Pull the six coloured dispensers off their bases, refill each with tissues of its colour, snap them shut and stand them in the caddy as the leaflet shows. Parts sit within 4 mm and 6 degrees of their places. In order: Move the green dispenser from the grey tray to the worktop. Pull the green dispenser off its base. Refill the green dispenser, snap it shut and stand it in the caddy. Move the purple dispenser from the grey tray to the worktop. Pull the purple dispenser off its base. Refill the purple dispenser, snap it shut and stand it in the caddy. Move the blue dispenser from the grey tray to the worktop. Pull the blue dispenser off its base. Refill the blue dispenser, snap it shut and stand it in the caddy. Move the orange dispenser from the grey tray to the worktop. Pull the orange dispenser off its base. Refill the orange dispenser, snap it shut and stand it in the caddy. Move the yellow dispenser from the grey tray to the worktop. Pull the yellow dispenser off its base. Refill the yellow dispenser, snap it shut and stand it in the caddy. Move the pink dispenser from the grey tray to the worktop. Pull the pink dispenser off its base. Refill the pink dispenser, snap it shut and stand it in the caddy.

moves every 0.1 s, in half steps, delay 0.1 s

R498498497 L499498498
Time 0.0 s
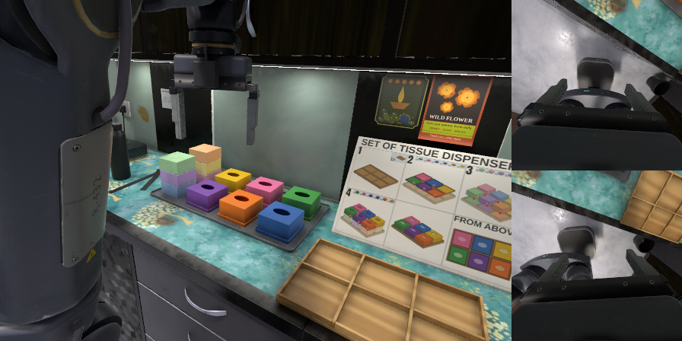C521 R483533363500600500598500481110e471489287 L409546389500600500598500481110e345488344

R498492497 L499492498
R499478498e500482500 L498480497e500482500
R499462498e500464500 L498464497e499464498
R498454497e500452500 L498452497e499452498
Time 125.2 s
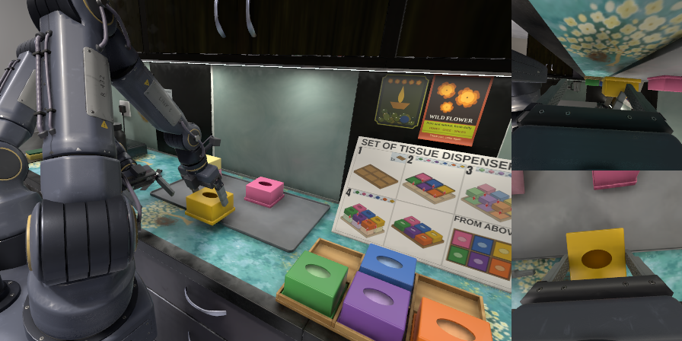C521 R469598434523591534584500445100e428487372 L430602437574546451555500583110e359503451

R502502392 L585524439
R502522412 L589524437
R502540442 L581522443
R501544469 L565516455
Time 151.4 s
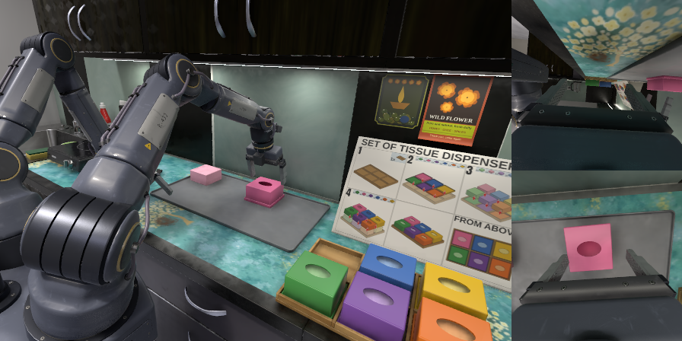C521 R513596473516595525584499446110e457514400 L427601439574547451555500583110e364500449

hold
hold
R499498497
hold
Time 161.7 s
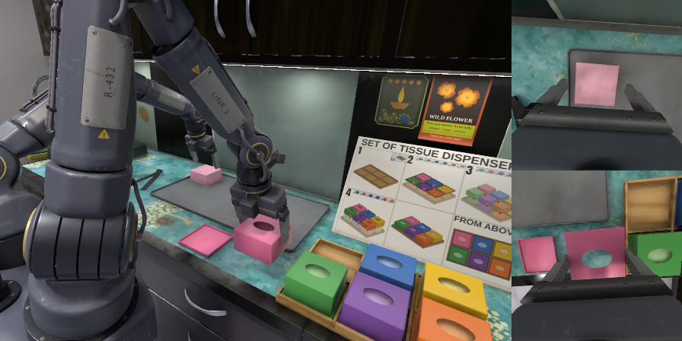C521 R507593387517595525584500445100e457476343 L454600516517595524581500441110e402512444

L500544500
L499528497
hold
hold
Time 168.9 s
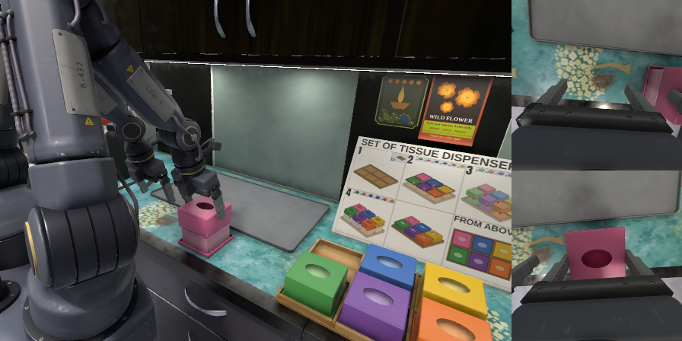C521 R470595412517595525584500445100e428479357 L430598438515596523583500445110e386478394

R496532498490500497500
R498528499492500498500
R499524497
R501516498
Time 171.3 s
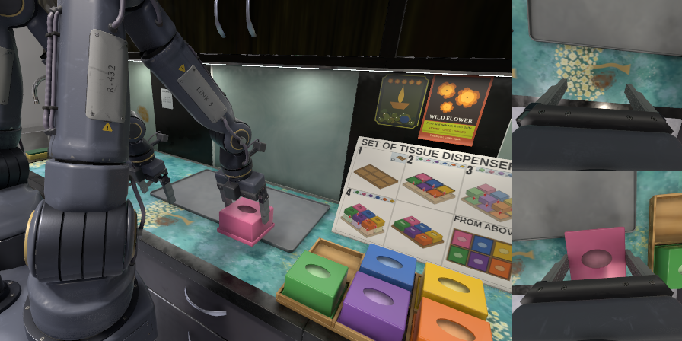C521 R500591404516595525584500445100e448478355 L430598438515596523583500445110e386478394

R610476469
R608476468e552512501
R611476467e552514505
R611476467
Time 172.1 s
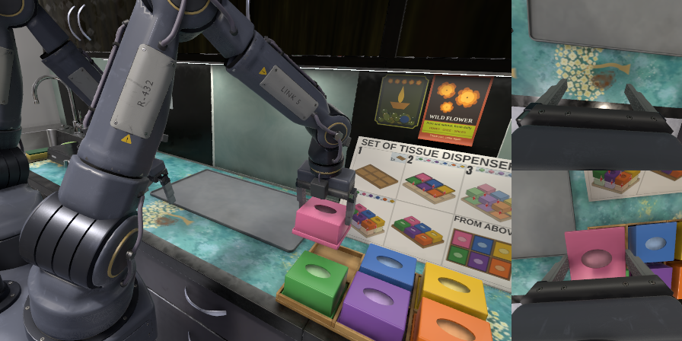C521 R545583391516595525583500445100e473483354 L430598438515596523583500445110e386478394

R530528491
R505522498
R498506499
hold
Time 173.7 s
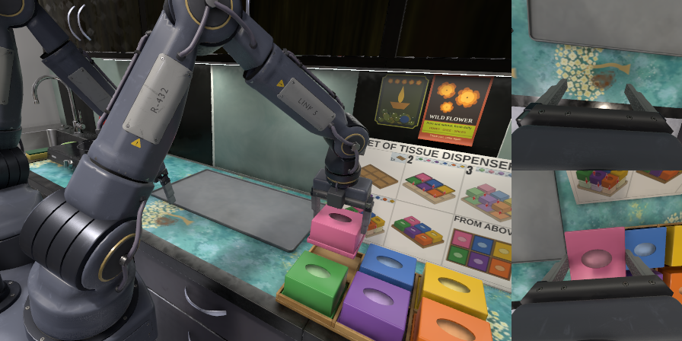C521 R551588389517596524583499445100e479487356 L430598438515596523583500445110e386478394

R496554498
R498554499
R496542498
R496526498e510514515
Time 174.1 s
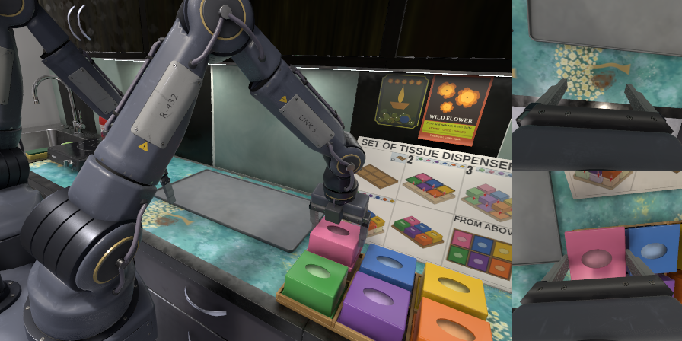C521 R551598389517595525583500445100e484490358 L430598438515596523583500445110e386478394

R498516499e507510513
R498514499
R497518501
R498516499
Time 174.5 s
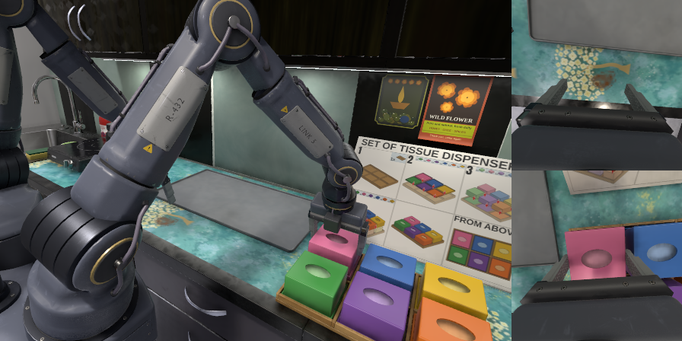C521 R551603389517595525583500444100e486492360 L430598438515596523583500445110e386478394

R498508499
hold
hold
R498500499500500500510
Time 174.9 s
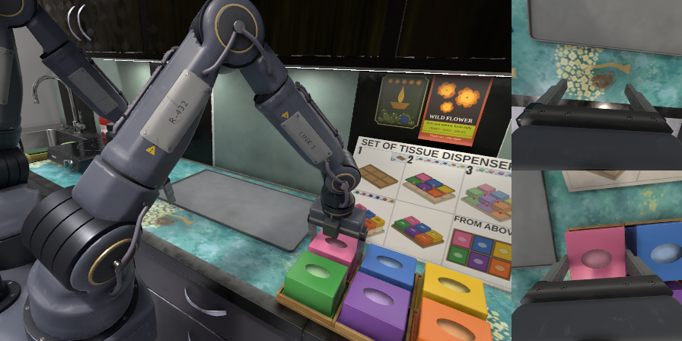C521 R551605389517595525583500445100e487493360 L430598438515596523583500445110e386478394

R498500499500500500505
hold
hold
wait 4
R496472500
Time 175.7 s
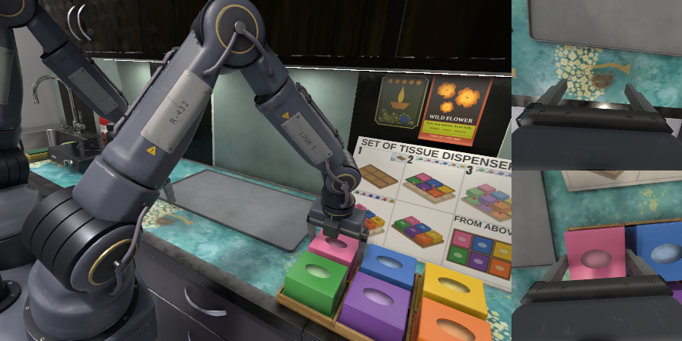C521 R551605389517595525583500445105e487493360 L430598438515596523583500445110e386478394

R495444497
R488416484
R479406471500500500505
R473408462
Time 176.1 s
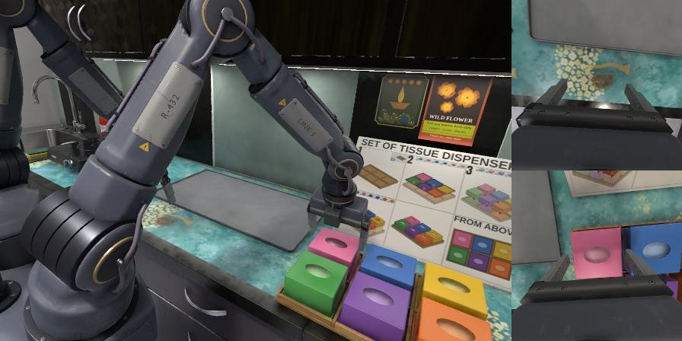C521 R550596388517595525583500445105e482489357 L430598438515596523583500445110e386478394

R470416459
R473436465
R480456473e471482466
R490476485
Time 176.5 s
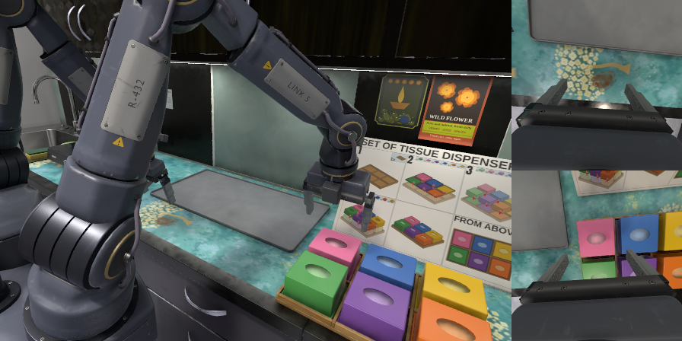C521 R545579380517595526583500444110e472481344 L430598438515596523583500445110e386478394

hold
hold
hold
hold
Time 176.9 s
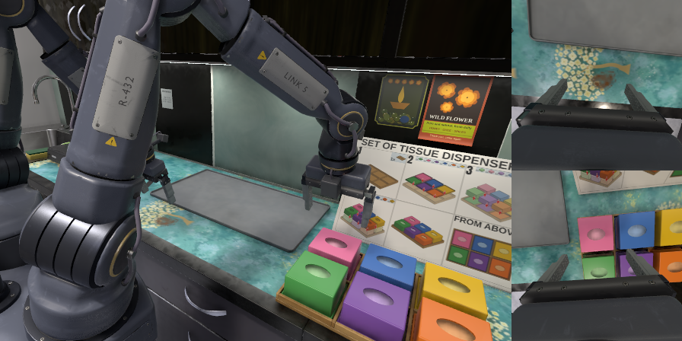C521 R544576379517595525583500445110e470480342 L430598438515596523583500445110e386478394

hold
hold
hold
hold
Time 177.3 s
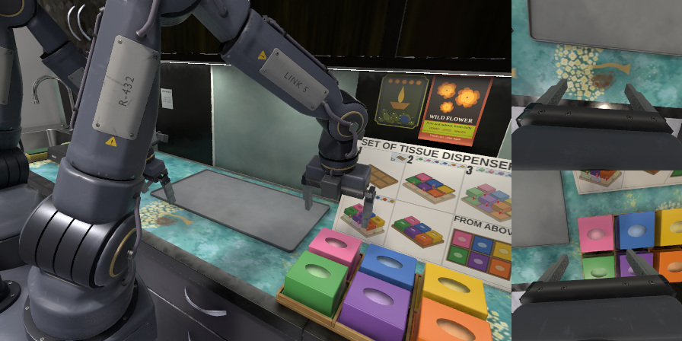C521 R544576379517595525583500445110e470480342 L430598438515596523583500445110e386478394

hold
hold
hold
hold
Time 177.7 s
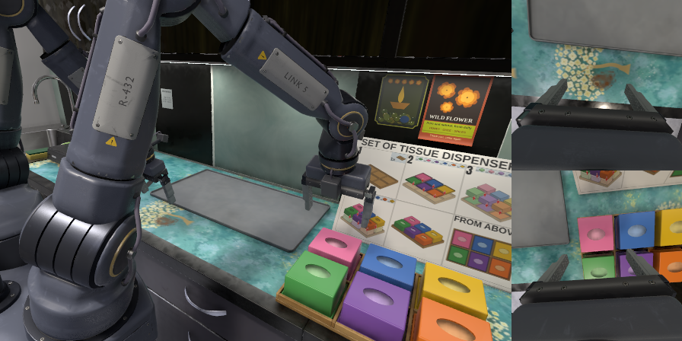C521 R544576379517595525583500445110e470480342 L430598438515596523583500445110e386478394

done
